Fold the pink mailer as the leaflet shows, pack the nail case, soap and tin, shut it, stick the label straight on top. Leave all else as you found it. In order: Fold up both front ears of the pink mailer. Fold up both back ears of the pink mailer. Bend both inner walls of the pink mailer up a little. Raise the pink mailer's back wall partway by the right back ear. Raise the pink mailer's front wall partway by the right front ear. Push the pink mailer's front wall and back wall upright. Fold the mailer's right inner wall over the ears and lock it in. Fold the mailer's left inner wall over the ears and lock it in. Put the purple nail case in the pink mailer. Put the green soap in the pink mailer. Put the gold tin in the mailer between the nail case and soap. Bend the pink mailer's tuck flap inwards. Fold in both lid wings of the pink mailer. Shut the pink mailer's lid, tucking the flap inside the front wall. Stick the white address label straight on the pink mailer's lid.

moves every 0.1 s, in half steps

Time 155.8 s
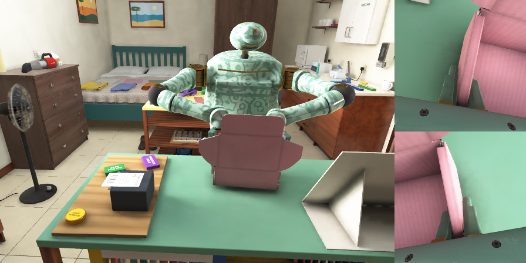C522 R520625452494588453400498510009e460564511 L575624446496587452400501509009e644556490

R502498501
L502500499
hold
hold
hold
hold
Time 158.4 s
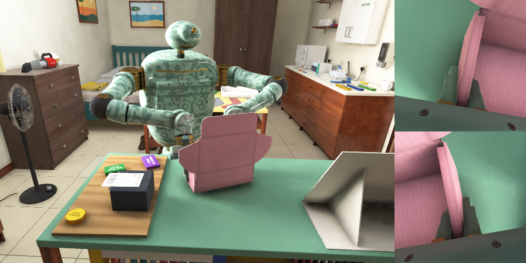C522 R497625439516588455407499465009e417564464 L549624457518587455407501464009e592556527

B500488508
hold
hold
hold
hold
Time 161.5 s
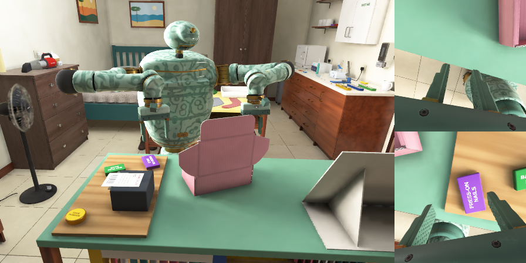C522 R460599474503600494409500459079e387543470 L563599491505599486400505498032e606541554

R442552546514498507500 L501500504504502499500
R470576526510498506500
R487556514505500503500
R495518505
hold
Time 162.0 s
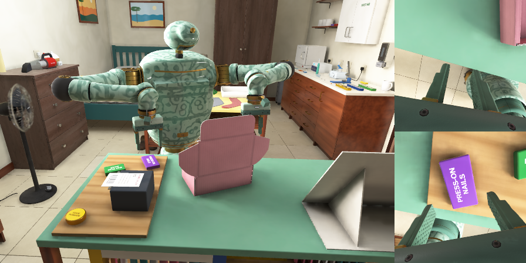C522 R453611479500600500409500459079e381550473 L563599491505599487400505498032e606541554

hold
R500500500
hold
L501498502
hold
L501498502
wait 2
R500534492
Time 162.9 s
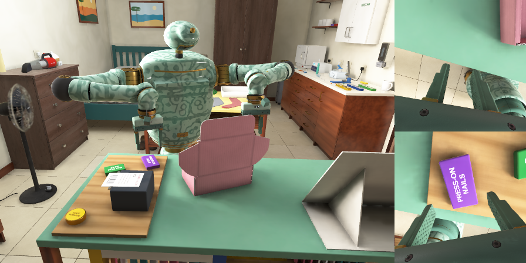C522 R454612478500600500409500459079e381550473 L563598491505599487400505498032e606541554

R502570485
R501578487
R499564496
R501536502
hold
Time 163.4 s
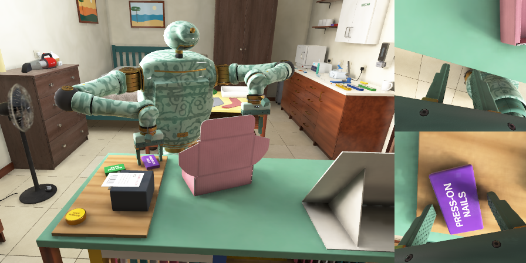C522 R454627476500600500409500459079e382559472 L563598491505599487400505498032e606541554

R500500500
R498500501500500500497
hold
R500498500500500500497
hold
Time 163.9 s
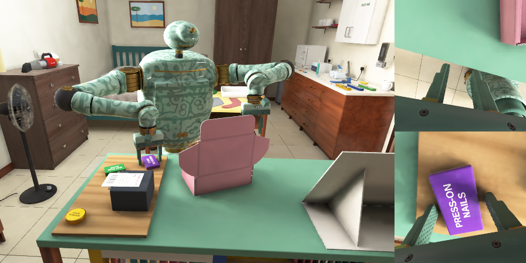C522 R454627476500600500409500459073e382559472 L563599491505599487400505498032e606541554

R501498502500500500497
hold
R500500500500500500497
R500500500
R501500502500500500497
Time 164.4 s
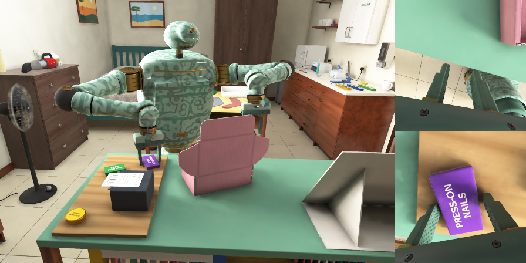C522 R454627476500600500409500459064e382559472 L563599491505599487400505498032e606541554

hold
R498498501500500500497
hold
R500498500500500500497
hold
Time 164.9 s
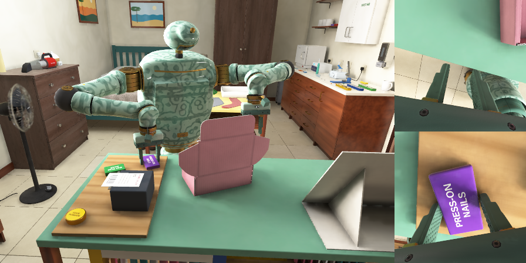C522 R454627476500600500409500459058e382559472 L563599491505599487400505498032e606541554

R500500500500500500497
hold
R499500502498500501497
hold
R501500502500500500500
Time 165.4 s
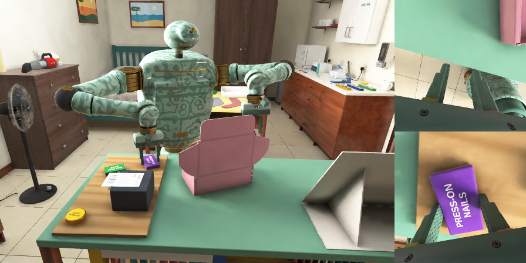C522 R454627476500600500409500459054e382559472 L563599491505599487400505498032e606541554

R500500500
hold
hold
hold
R500448500
R500398500
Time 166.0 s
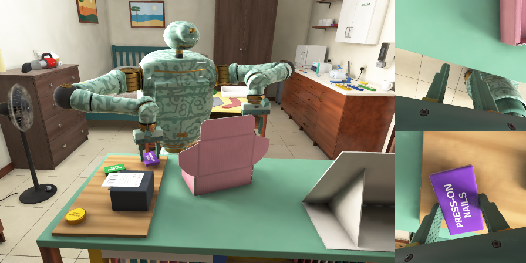C522 R454620476500600500409500459054e382557472 L563599491505599487400505498032e606541554

R506380500
R518392499
R549424489
R582458481500502500500
R605482475
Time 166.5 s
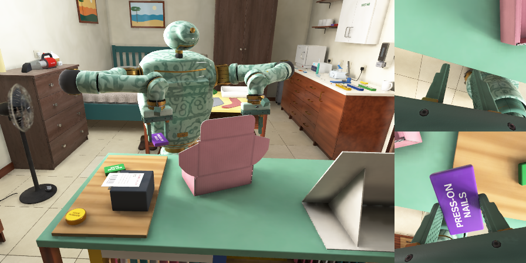C522 R467600473500600500409500459054e392542468 L563599491505599487400505498032e606541554

R617492472500502500500
R621498473500502500500
R621498473499504498500
R621498473e616510495
R621498473499502498500
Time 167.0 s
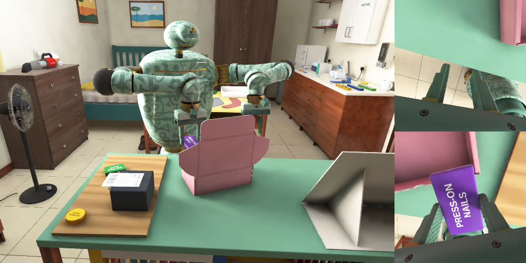C522 R499600465499600501408500462054e423541463 L563599491505599487400505498032e606541554

R621500471499502498500
R622500470
R619502471498502499500
R611506473
R584528482497502497500
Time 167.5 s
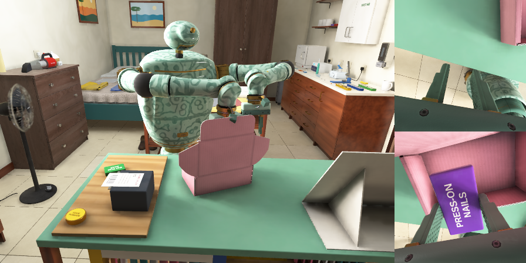C522 R529601458499600501407500463054e456545471 L563599491505599487400505498032e606541554

R555552488
R525574492
R507584496
R499582498
R500568500
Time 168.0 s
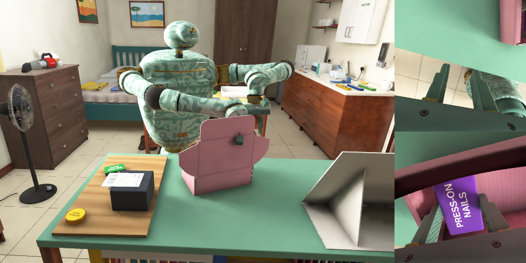C522 R534621456500600500407500464054e465557475 L563599491505599487400505498032e606541554

R500560500500500500500
R500550500500500500510
R498530501
hold
hold
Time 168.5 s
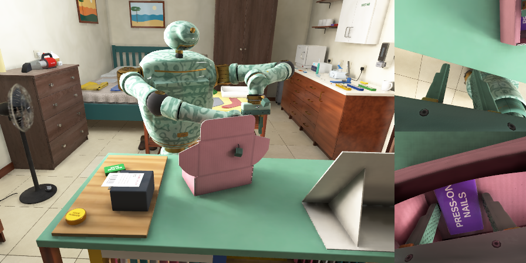C522 R534630456500600500407500464064e466563476 L563599491505599487400505498032e606541554

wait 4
R498498501
hold
hold
hold
R499460502
R499420502
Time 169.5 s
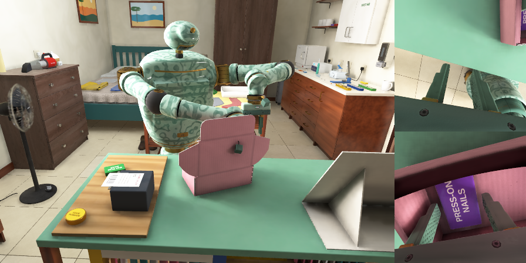C522 R534624456500600500407500464064e465562476 L563599491505599487400505498032e606541554

R498394501
R496390501
R475406500500490500500
R447428501500478500503
R412458502501464502500
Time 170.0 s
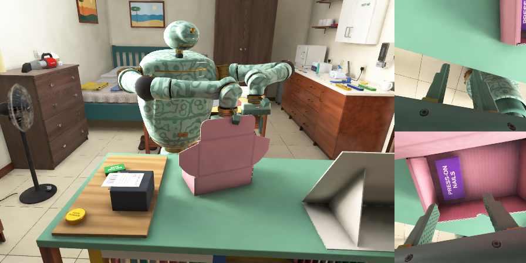C522 R527600456501600499411500454067e457547471 L563599491505599487400505498032e606541554

R387484502501454502500
R376496501501450502500
R374500501502448501500
R372500502502446501500
R371500502501446502503
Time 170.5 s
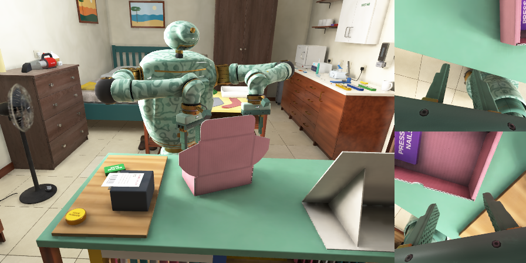C522 R494599457501600499442500418067e424548462 L563599491505599487400505498032e606541554

R371500502501448502500
R372500502501448504500
R372500502501448504500
R372500502501448502500
R372502502501448502500
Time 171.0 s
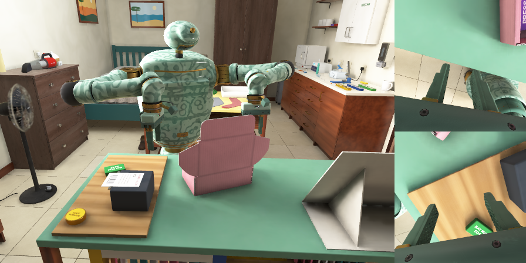C522 R460598457501600499486499401070e391553468 L563599491505599487400505498032e606541554

R372502502501448504504
R371500502501448504500
R372500502501448504500
R379508502501450502500
R393520503501454502500
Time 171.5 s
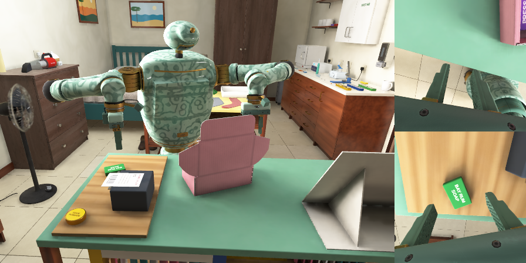C522 R428599457501600499533499405074e364555486 L563599491505599487400505498032e606541554

R426552501501470502500
R459578500501484502500
R484558500
R494520502501498502500
hold
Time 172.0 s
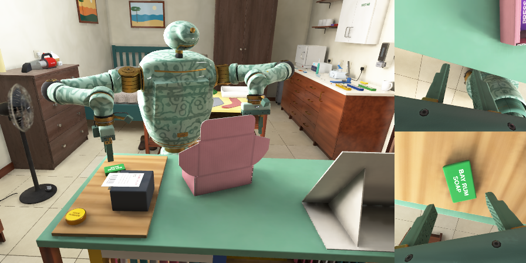C522 R420611458500600500544500410074e357557495 L563599491505599487400505498032e606541554

hold
R513536501
R523570502
R517576502
R507564502
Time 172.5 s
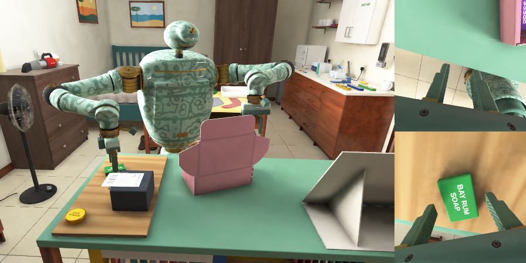C522 R423624458500600500543500410074e360561493 L563599491505599487400505498032e606541554

R501538502
hold
hold
R501498502500500500497
hold
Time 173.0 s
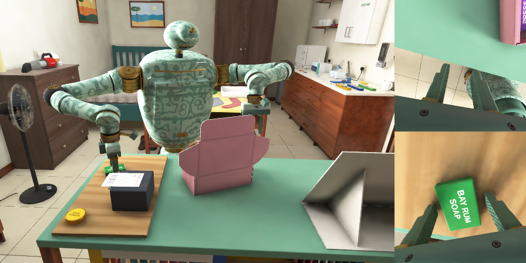C522 R423627458500600500543500410071e360563492 L563599491505599487400505498032e606541554

R500498500500500500497
R500498500500500500497
R500500500499500498497
R501500502499500498497
R499498502500500500497
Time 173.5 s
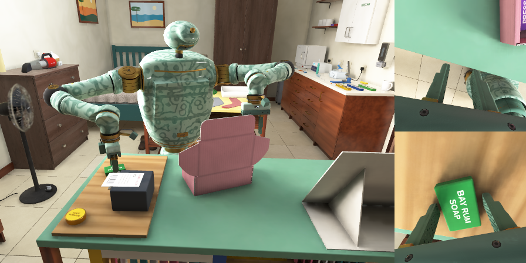C522 R423627458501600500543500410064e360563493 L563599491505599487400505498032e606541554

R498498501501500502497
R500500500500500500497
R501500502500500500497
R501498502500500500497
R500498500500500500497
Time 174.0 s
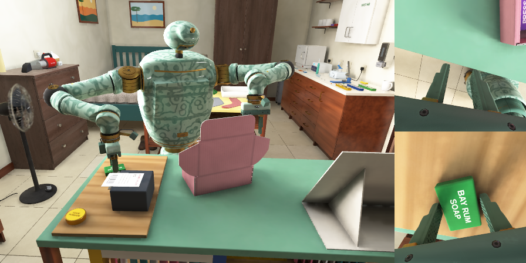C522 R423627458500600500543500410056e360563493 L563599491505599487400505498032e606541554

R500500500500500500497
R500500500500500500497
R501498502500500500497
R501498502500500500497
R498500501500500500497
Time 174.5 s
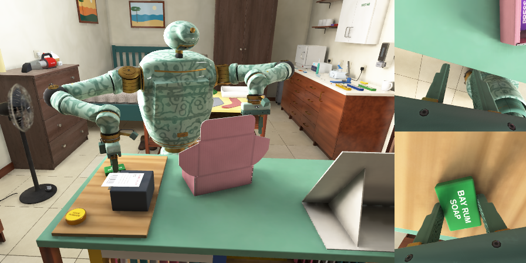C522 R423627458500600500543500410050e360563492 L563599491505599487400505498032e606541554

R498500501500500500497
hold
hold
R500500500500500500497
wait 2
R501448502
R501396502500502500500
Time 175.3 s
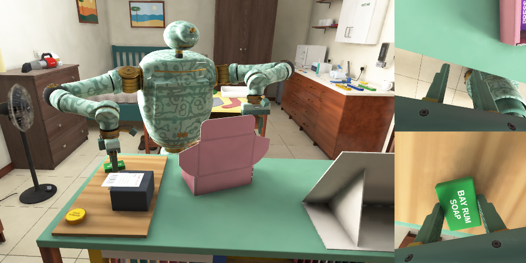C522 R423620458500600500543500410049e360562493 L563599491505599487400505498032e606541554

R506378500498504501500
R518390497500510500500
R546426492500526500500
R576460489500542500500
R596484488500552500500
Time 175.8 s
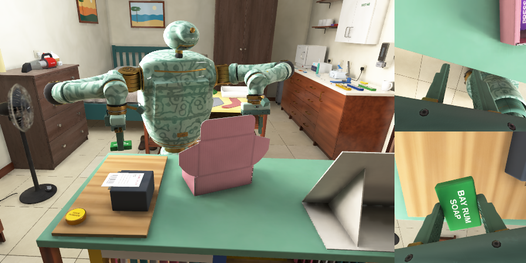C522 R435600456500600500521500402049e366557484 L563599491505599487400505498032e606541554

R604494486500558500500
R606496487499560498500
R608498487499560498500
R608498485499560498500
R608498487499562498500
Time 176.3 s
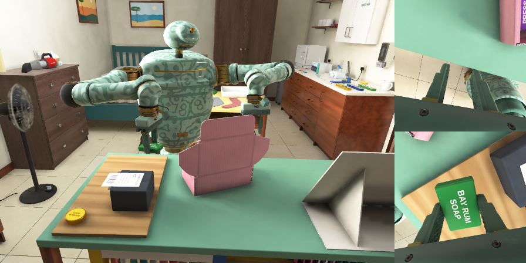C522 R463600452499600500466500406049e391554468 L563599491505599487400505498032e606541554

R606498487499560498500
R608498485499560498500
R608498485498560499500
R608498487498560499500
R608500487499560496500
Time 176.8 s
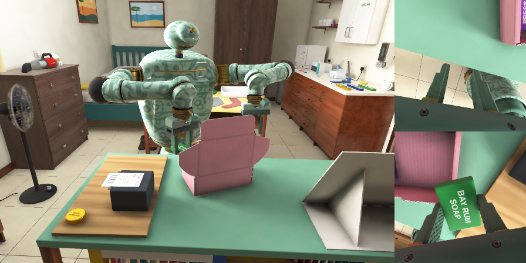C522 R492600448499600500421499438049e419548462 L563599491505599487400505498032e606541554

R602504486499556496500
R578524488499544498500
R552548493499530498500
R526572495498516499500
R508586498
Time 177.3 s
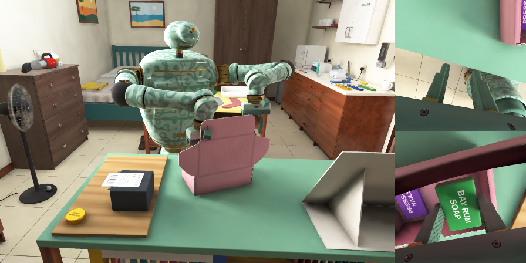C522 R508612445499600500406499465049e438551464 L563599491505599487400505498032e606541554

R500584500
R498572501
R498560501
R498550501499500498510
R498530501
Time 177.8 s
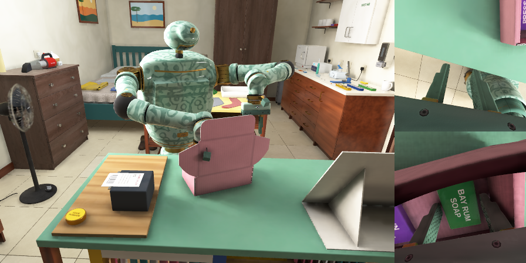C522 R507629445500600500406500465059e438563464 L563599491505599487400505498032e606541554

hold
hold
hold
hold
R501458502
R501416504
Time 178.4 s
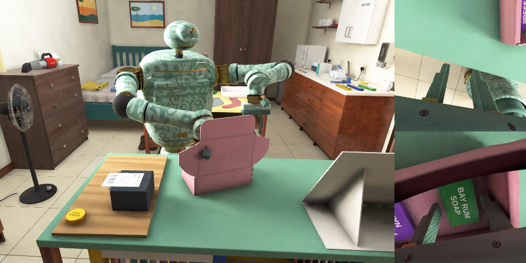C522 R508624445500600500406500465059e438562464 L563599491505599487400505498032e606541554

R499390504501498502500
R494388502501496502503
R476404494499486498500
R451430488499472496505
R423462481497456495500
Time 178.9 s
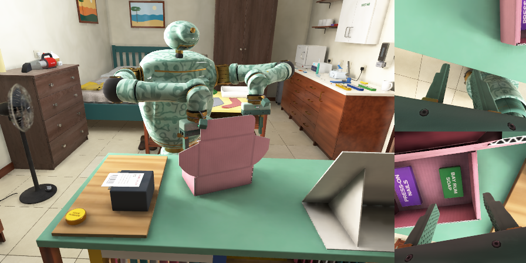C522 R500600444502600499413501451067e431548463 L563599491505599487400505498032e606541554

R405486475494444491505
R398498473492440492500
R394500474492440492506
R394500474492440494500
R395500471492442494500
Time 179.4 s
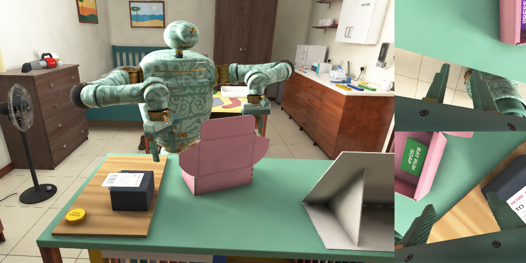C522 R473599437513599495452502412078e401554464 L563599491505599487400505498032e606541554

R398498464495454495500e413530531
R397498454497472497500
R397498438498496499500
R397498428498514501503
R398498423500522500500
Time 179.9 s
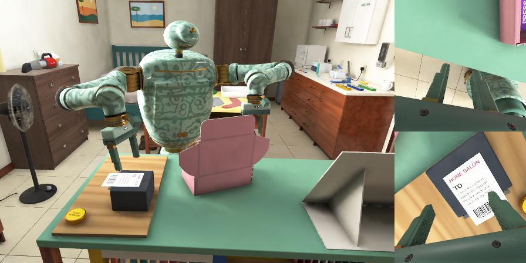C522 R445599421516599494462500408081e384558472 L563599491505599487400505498032e606541554

R397496419500526500500
R397496419500526500500
R399498421498526501500
R404504424499524502500
R414516431499522502500
